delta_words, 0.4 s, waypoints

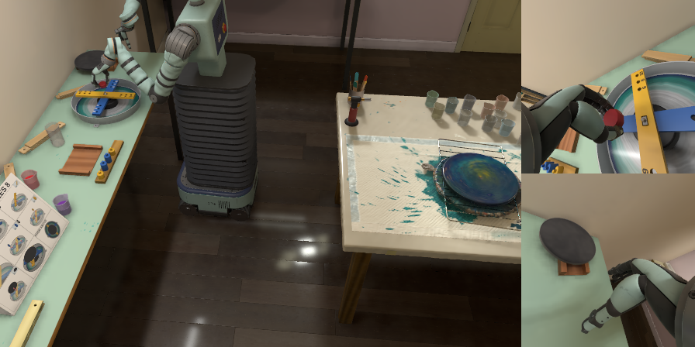R -707 1212 2179, 0 100 -1, -60 0 80, 81, tips 13 -10 103, 18 89 104, 3 90 105. L -752 1237 1844, 0 100 0, 88 0 48, 28, tips 13 -19 104, 17 -59 105, 3 -59 105. Base. Camera 1376, 0 71 71, 100 0 0

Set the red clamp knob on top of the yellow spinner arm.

R right 0 L left 9 down 32 away 28 ccw 5 close 15t502475492i499518495m500508498 B500500500
